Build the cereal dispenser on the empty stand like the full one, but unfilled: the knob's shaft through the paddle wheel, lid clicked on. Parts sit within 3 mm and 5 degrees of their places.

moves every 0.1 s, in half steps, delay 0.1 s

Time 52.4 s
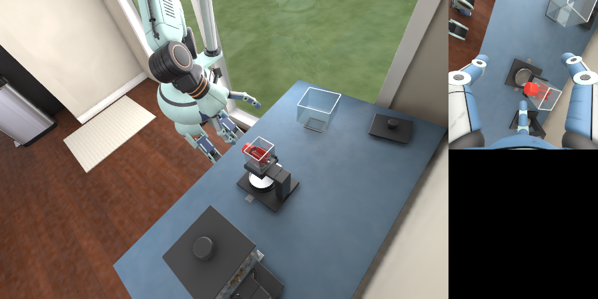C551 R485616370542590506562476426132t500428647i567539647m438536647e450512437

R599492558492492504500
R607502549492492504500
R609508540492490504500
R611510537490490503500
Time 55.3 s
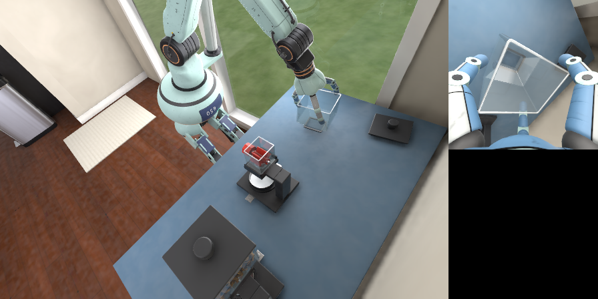C551 R552643395533594497575472440126t500429646i562536647m439535647e478523433

R500500500t500502500i496498500m504498500
Rt500502500i496498500m504498500
Rt500503500i496498500m504498500
Rt500503500i501500500m500501500
Rt500499500i499500500m501499500
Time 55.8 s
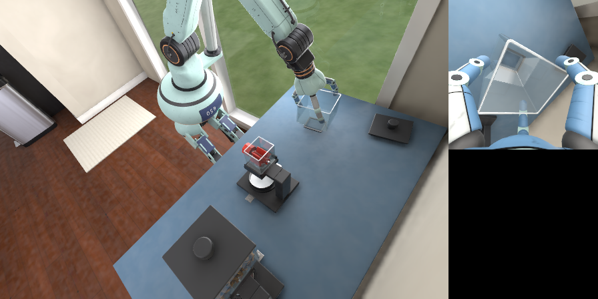C551 R552643395533594497575472440117t500433646i558533647m443533646e478523433

Rt500504501i493496501m508496501
Rt500508501i486492501m514492501
Rt500512501i483490501m517490501
hold
Ri484492501
R500496500
R500476500
R498452499t500511501m517492501
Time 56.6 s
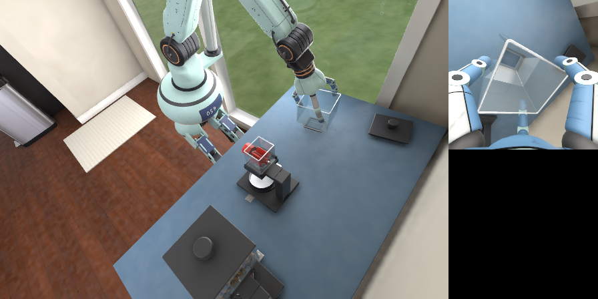C551 R552643395533594497575472440114t500434647i556531647m444531647e478523433

R489432492500508500500
R477420481503518500500
R463410466503530500500
R451402455503542500500
